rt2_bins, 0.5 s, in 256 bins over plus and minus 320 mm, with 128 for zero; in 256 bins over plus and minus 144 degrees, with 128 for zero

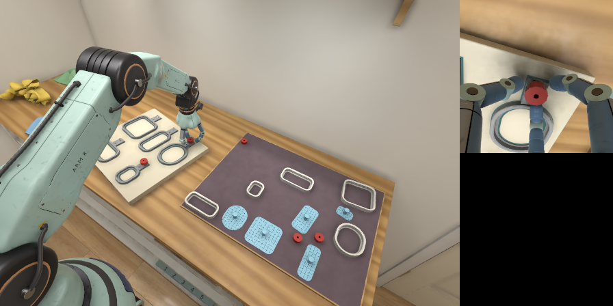R 616 165 868, 0 1 -100, -41 -91 -1, 37, tips 0 -26 146, 23 13 146, -23 13 146. Base. Camera 78 -337 1551, 60 34 -72, 53 -85 4

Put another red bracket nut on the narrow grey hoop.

0 127 119 151 128 128 134 191 128 128 128 127 128 128 128 128 128 128 128 128
